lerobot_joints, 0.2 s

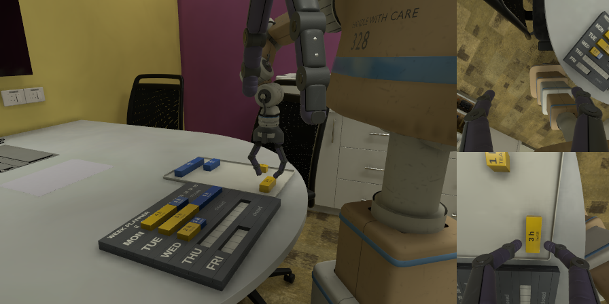R joints 62 77 -109 134 -57 -35 -5, 154 -384 58, 0 0 -100, -79 62 0, 37, tips 0 -27 146, 0 26 147. L joints 128 25 -103 106 -84 33 -101, 358 197 369, 0 0 -100, 0 -100 0, 126, tips 0 75 146, 0 -74 147. Torso joints 544. Base. Camera 454 455 399, -20 -93 -30, -98 21 -1
{"right_j1.pos": 62.0, "right_j2.pos": 77.4, "right_j3.pos": -108.7, "right_j4.pos": 134.0, "right_j5.pos": -56.7, "right_j6.pos": -35.4, "right_j7.pos": -5.1, "right_grip.pos": 29, "right_thumb_x.pos": 0.0, "right_thumb_y.pos": -26.8, "right_thumb_z.pos": 145.8, "right_index_x.pos": 0.0, "right_index_y.pos": 26.4, "right_index_z.pos": 146.6, "left_j1.pos": 127.6, "left_j2.pos": 25.1, "left_j3.pos": -103.2, "left_j4.pos": 106.5, "left_j5.pos": -83.7, "left_j6.pos": 32.7, "left_j7.pos": -100.6, "left_grip.pos": 100, "left_thumb_x.pos": 0.0, "left_thumb_y.pos": 74.6, "left_thumb_z.pos": 146.0, "left_index_x.pos": 0.0, "left_index_y.pos": -74.0, "left_index_z.pos": 146.6, "t1.pos": 544.4, "forward.pos": 0.0, "left.pos": 0.0, "turn_left.pos": 0.0}

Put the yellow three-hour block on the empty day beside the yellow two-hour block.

{"right_j1.pos": 61.2, "right_j2.pos": 79.3, "right_j3.pos": -108.9, "right_j4.pos": 134.0, "right_j5.pos": -55.0, "right_j6.pos": -35.5, "right_j7.pos": -7.7, "right_grip.pos": 29, "right_thumb_x.pos": 0.0, "right_thumb_y.pos": -26.3, "right_thumb_z.pos": 145.8, "right_index_x.pos": 0.0, "right_index_y.pos": 26.5, "right_index_z.pos": 146.5, "left_j1.pos": 127.6, "left_j2.pos": 25.0, "left_j3.pos": -103.2, "left_j4.pos": 106.5, "left_j5.pos": -83.7, "left_j6.pos": 32.7, "left_j7.pos": -100.6, "left_grip.pos": 100, "left_thumb_x.pos": 0.0, "left_thumb_y.pos": 74.6, "left_thumb_z.pos": 146.0, "left_index_x.pos": 0.0, "left_index_y.pos": -74.0, "left_index_z.pos": 146.6, "t1.pos": 544.4, "forward.pos": 0.0, "left.pos": 0.0, "turn_left.pos": 0.0}
